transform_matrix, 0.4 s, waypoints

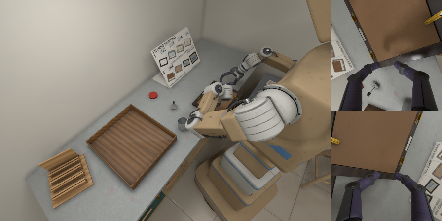R 467 -178 67, 41 31 -86, 69 51 51, 33, tips 0 -25 146, 0 24 147. L 395 48 68, 51 -8 -86, -84 15 -51, 33, tips 0 25 146, 0 -24 146. Base. Camera -63 590 872, 55 -29 -78, -54 -84 -7
right matrix: -0.595 0.692 0.408 0.467 0.803 0.509 0.309 -0.178 0.006 0.512 -0.859 0.067; gripper: 0.033; thumb: 0.000 -0.025 0.146; index: 0.000 0.024 0.147
left matrix: -0.168 -0.845 0.508 0.395 -0.986 0.149 -0.079 0.048 -0.008 -0.515 -0.857 0.068; gripper: 0.033; thumb: 0.000 0.025 0.146; index: 0.000 -0.024 0.146
base: 0.000 0.000 0.000

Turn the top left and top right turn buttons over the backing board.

right matrix: -0.551 0.707 0.443 0.535 0.834 0.467 0.293 -0.112 0.001 0.531 -0.847 0.069; index: 0.000 0.025 0.147
left matrix: -0.273 -0.816 0.510 0.483 -0.962 0.235 -0.139 0.045 -0.007 -0.528 -0.849 0.070
